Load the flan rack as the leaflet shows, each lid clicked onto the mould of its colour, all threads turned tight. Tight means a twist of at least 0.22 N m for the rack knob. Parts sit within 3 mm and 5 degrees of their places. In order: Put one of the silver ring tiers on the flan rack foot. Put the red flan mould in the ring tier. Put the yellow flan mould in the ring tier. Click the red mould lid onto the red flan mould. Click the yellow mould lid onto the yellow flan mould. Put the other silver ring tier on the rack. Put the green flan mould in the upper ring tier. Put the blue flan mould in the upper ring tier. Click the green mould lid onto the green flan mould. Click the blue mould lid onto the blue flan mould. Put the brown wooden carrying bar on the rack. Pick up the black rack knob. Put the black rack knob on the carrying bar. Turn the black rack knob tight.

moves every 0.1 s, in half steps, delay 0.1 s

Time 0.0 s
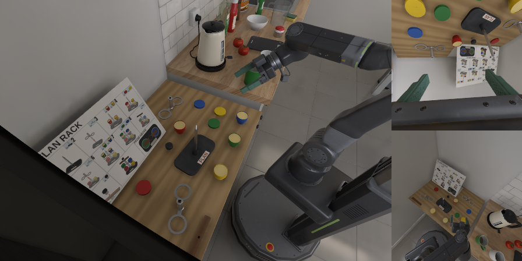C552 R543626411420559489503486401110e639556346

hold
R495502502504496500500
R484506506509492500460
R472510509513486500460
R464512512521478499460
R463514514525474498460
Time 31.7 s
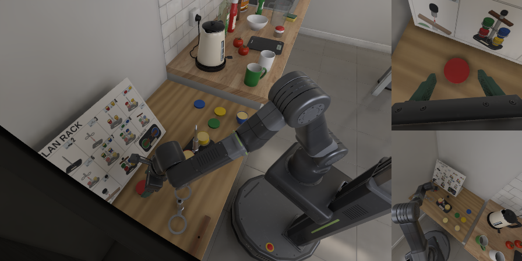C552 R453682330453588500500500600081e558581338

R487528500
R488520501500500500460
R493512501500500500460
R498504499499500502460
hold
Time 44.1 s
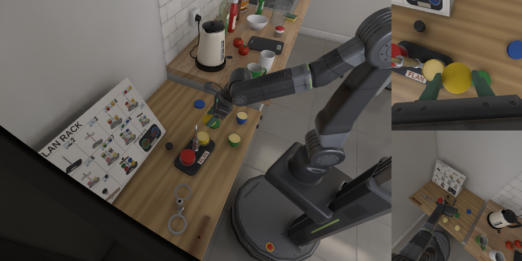C552 R514663392459591504508499600059e608556363

R475514440500472500500
R481518451497478501500
R487516465497484501500
R494510484
hold
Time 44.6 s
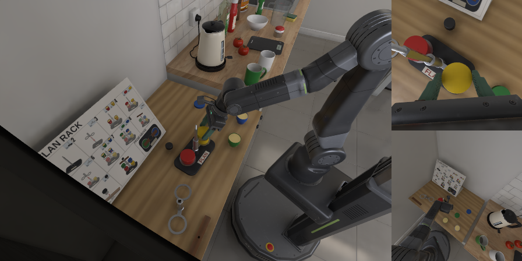C552 R508667380459591496489500599059e603557362

hold
R502498501
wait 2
R500510500
R499520502
R499522502
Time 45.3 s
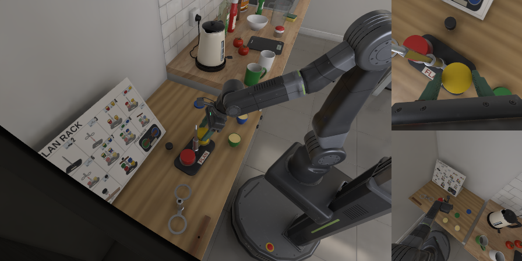C552 R508669380459591496489500599059e601557362

R502518501
R502516501
R502514501
R502512501
R502514501
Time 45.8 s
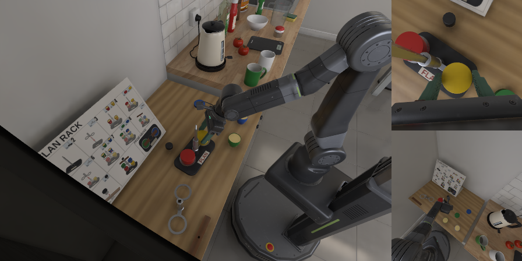C552 R508673380458591495490500599059e598558362

R502514501
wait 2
R504504502
R504498502501498498514
R502496501
hold
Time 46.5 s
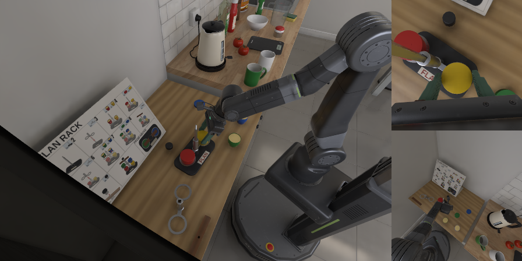C552 R508673380459591495489500599059e598558362

hold
hold
hold
hold
hold
R511482501
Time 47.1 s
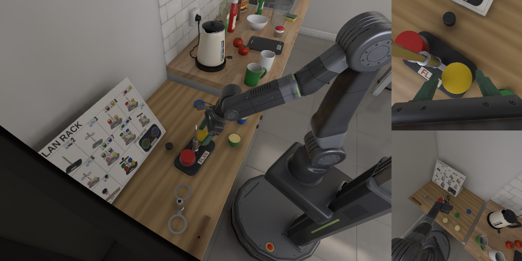C552 R508673380459591496489500599073e598558362

R519464498500500500472
R525450479500498500500
R526446453500496500500
R518456427499494502500
R508472411499492502500
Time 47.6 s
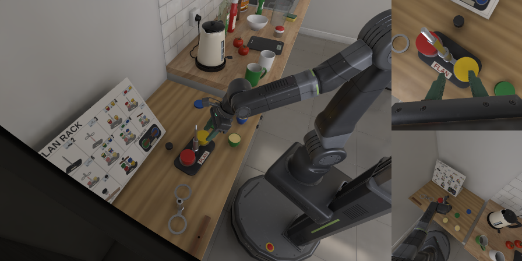C552 R513661371458591494486500599045e612555360

R495486405500490500500
R486492403499490502500
R476494405497490501500
R468496408497490501500
R460500411499490502500
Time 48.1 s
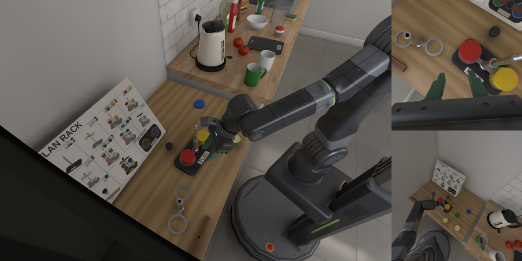C552 R508658344458590491477500597045e610555356

R457504412499488502500
R455510413497490501500
R456516415497490501500
R460522424499492502500
R467526434499494502500
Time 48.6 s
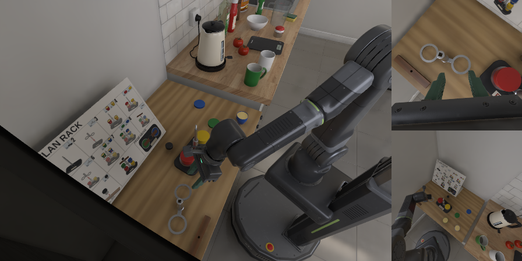C552 R496662321459590487469499595045e596559346

R479524450499496502500
R488520468499496502500
R496510485
hold
hold
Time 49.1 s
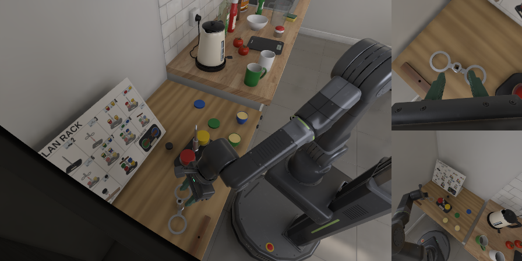C552 R492667312458590485466500594045e590562341

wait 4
R501498503
hold
hold
R496512500
R490526498
R485536495
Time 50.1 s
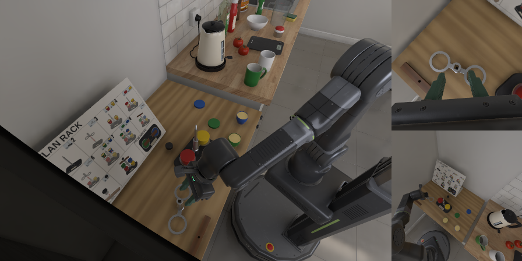C552 R491669312458590485466500594045e588563340

R483538494
R486532498
R490522498499500502460
R495514497500500500460
R498506499500500500460
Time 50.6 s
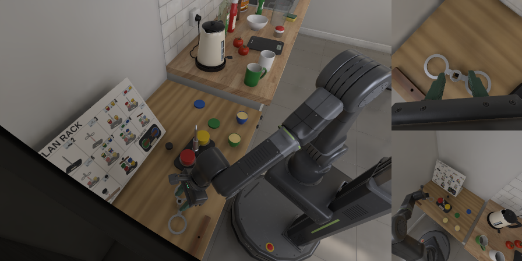C552 R487677311458590485466500594045e581567337

hold
R501500503500500500478
hold
R502500501
hold
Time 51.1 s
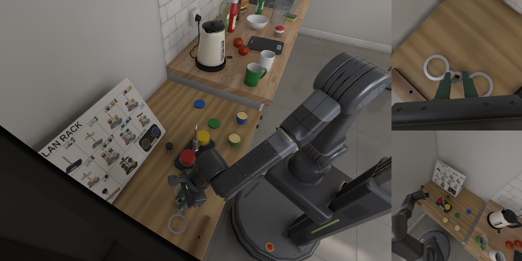C552 R487678311458590485466500594022e581567337

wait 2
R501478503500502500500
R505454504500504500500
R511426514499506502500
R519408526500510500500
R528404539500516500500
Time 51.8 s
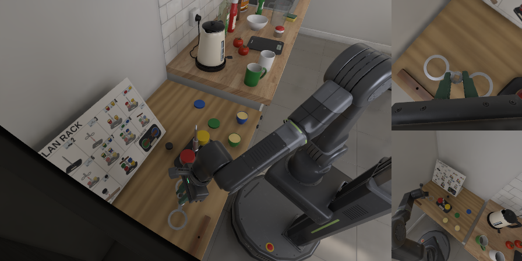C552 R489663314457590487471500596022e590562342

R533408548500518500500
R534412555500518500500
R533414562500518500500
R531416565500520500500
R528416568500520500500
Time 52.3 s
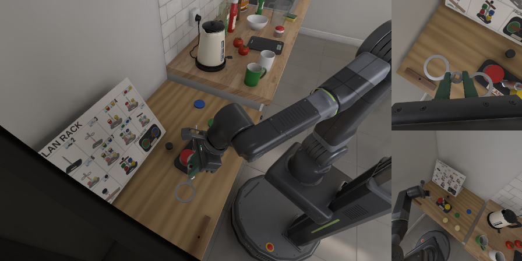C552 R498639329456590495489500599022e609556353

R522418572500520500500
R515424577500520500500
R505440588502518501500
R498458598503516499500
R496486599501514498500
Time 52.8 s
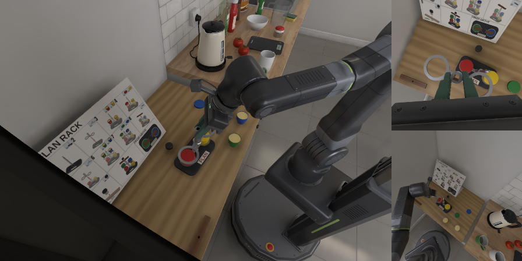C552 R502621352456590503506500600022e618554358

R495508592500510500500
R498518572502506501500
R498518547
R500510524
hold
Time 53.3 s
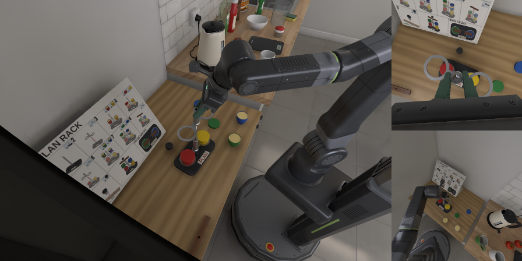C552 R501624368456590505511500599022e617554359

hold
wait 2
R502506501
R502514501
R500518500
R502520501
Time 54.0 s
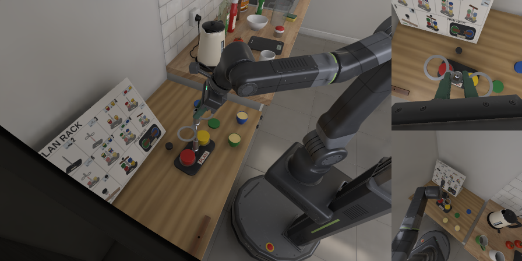C552 R501627368456590505511499599022e616554359

R502524501
R502526501
R502528501
R502530501
R502540501
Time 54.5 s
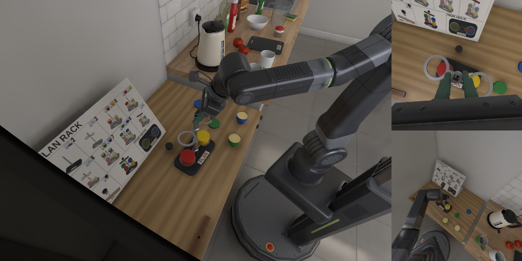C552 R501634368456590505511499599022e614555359

R502550501
R502554501
R504550502
R504536502
R502524501500500500514
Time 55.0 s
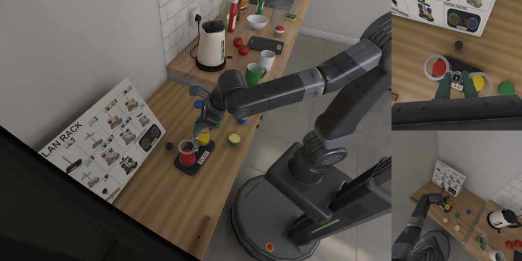C552 R501648368456590505511499599022e609555358

R502512501
hold
hold
hold
hold
R511482501
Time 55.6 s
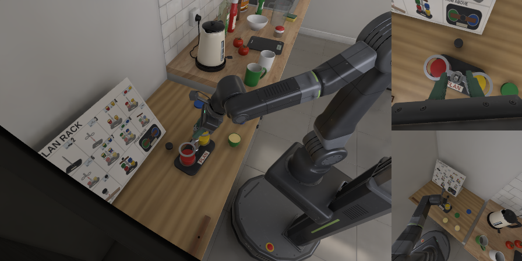C552 R501650368456590505511499599036e608555358

R522464499498500499540
R547458504498498499540
R570466511499498497540
R586496520501500494540
R590528529500500491528
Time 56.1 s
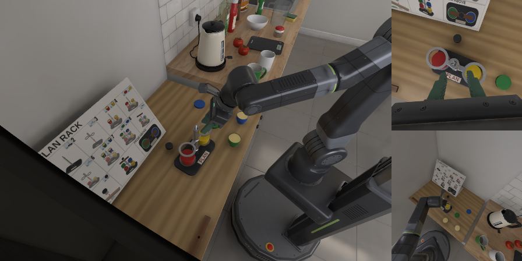C552 R513642370457590504510500599060e624554360

R585548531498500490500
R580558533500500491500
R573564532500498491500
R570568530500498491500
R563566525499500493500
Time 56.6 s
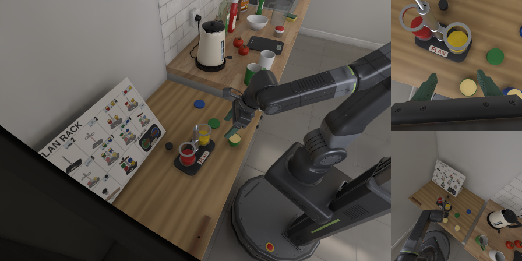C552 R535658378465594503509500600077e633554360

R556560522501500494500
R543548516500500496500
R531534510
R517516506
R505504503
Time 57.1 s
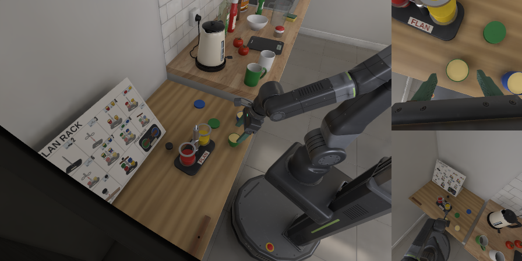C552 R548671382468595503509500600077e632554360

hold
hold
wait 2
R498500499
hold
hold
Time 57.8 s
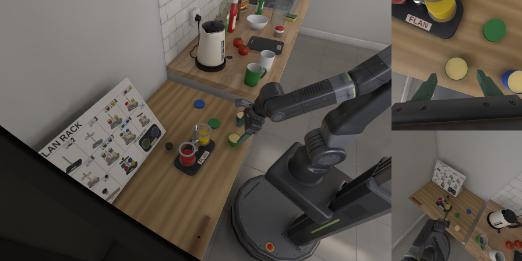C552 R547671382469595503509500600077e632554360

hold
R496512500
R491526500
R488534501
R488536501
R490530502
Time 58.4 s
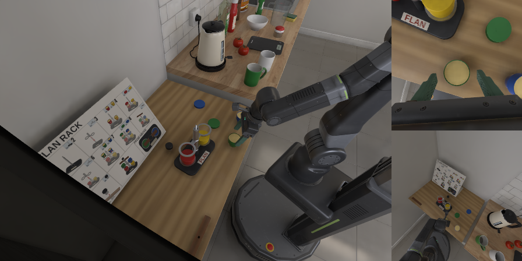C552 R545678382469595503509500600077e622554361

R493522501500500500460
R497514501500500500460
R500508500500500500460
hold
R500500500500500500460
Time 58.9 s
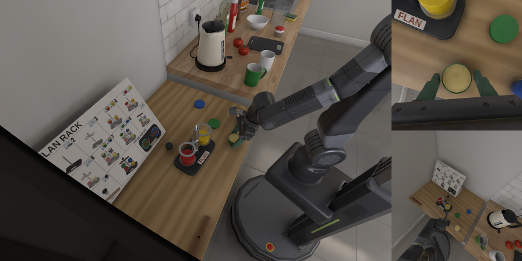C552 R544682382469595503509500600054e617554361

R500500500500500500490
R499500502500500500490
R500500500500500500490
hold
R502500501
hold
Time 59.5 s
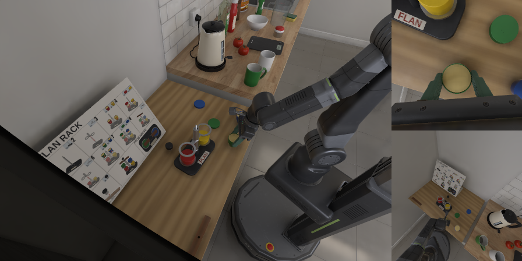C552 R544682382469595503509500600054e617554361

hold
hold
R498478499500498500500
R494454493500494500500
R483436475500486500500
R466426455500476500500
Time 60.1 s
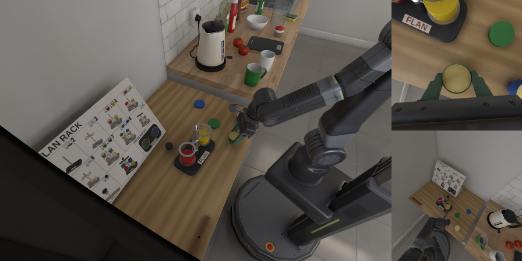C552 R542673380469595501503500600054e625554360

R452428442500470500500
R444436434500466500500
R439442432497464501500
R436448433497462501500
R431452439500462500500
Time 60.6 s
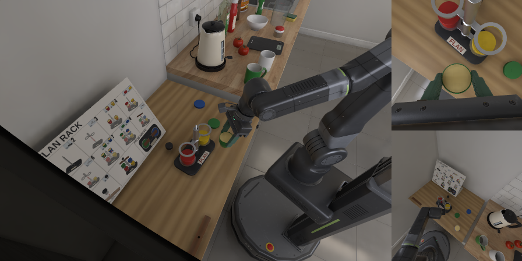C552 R526656362470595491471500596054e624554360

R427454444500464500500
R417460455498464499500
R410470467497464501500
R408490490499468502500
R415508511499474502500
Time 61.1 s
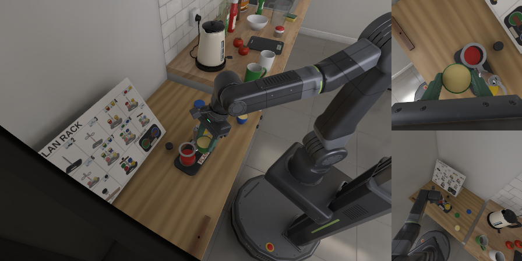C552 R503647352475595482441500581054e603556357

R436516519499482502500
R460516519500490500500
R483508512
hold
hold
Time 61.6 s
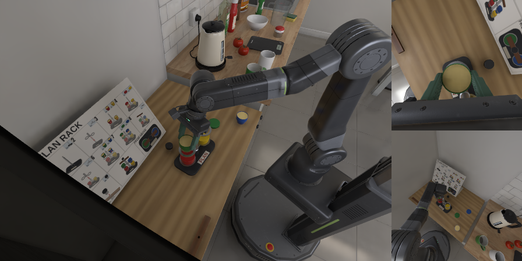C552 R492651356477595479433500575054e592560358

hold
hold
R504498500
R504496500
hold
hold
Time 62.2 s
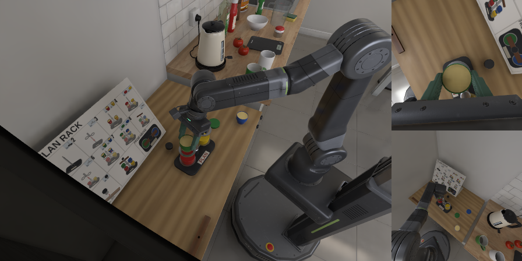C552 R493650355477595479434500575054e592560358

hold
R504510502
R504524502
R504532502
R502532501
R502524501
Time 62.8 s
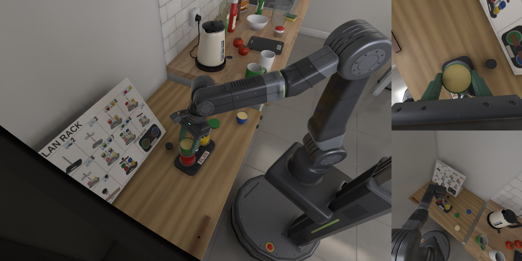C552 R493657355477595479434500575054e590560358

R504516502499500502514
R504508502
hold
hold
hold
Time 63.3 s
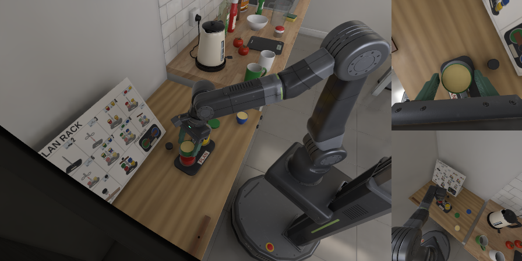C552 R493660356476595479434500575068e589561358

hold
R506480505
R512458512500502500509
R524442529500508500500
R534436545499516502500
R544446562499524502500
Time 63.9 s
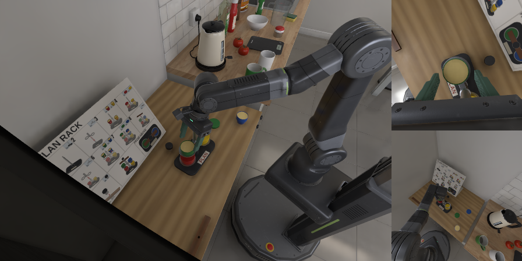C552 R496650360475595480437500578068e598558360

R551464576499528502500
R556482583501530503500
R561492583502532501500
R565502579500534500500
R567512575499534502500
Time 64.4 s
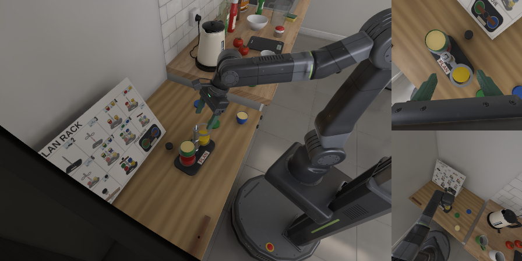C552 R512643381469594488461499592077e614555362

R570518568501534503500
R573522561501534503500
R578526551501534503500
R582532547501534503500
R584538543499534502500
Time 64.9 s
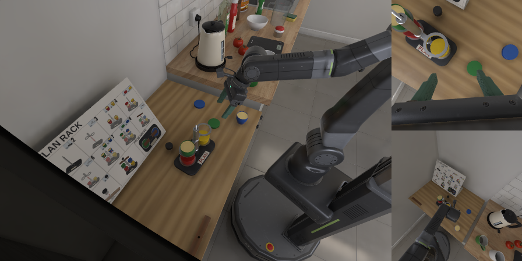C552 R532649398464593498493499600077e628554360

R583544541500534500500
R579548539502532501500
R576552540502530501500
R568554538500526500500
R556552537500520500500
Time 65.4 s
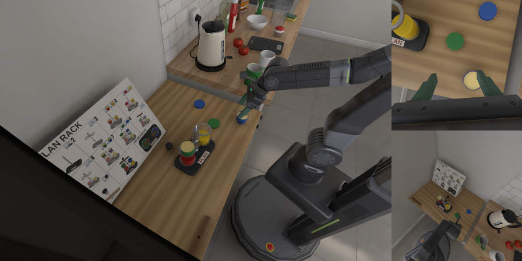C552 R554663409463592509524500597077e634554356

R538544531500514500500
R524532524500510500500
R512516512
hold
hold
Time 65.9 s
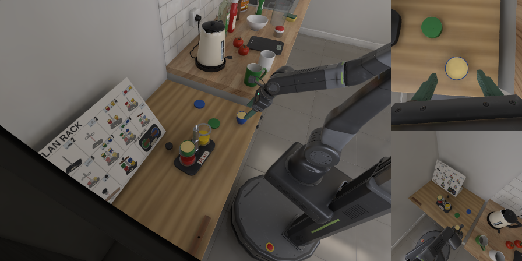C552 R562671415463592512533500594077e630554358

hold
hold
hold
R497500501
hold
hold
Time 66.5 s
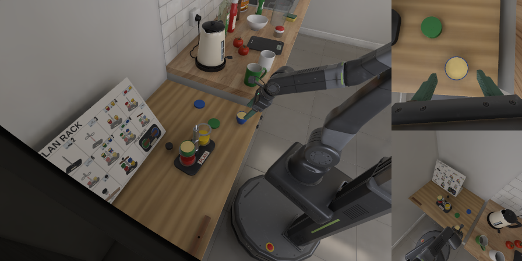C552 R562671415464592513533500594077e629554358

R500500500
hold
R500502500
R495512502
R489524504
R487532505
R487534505
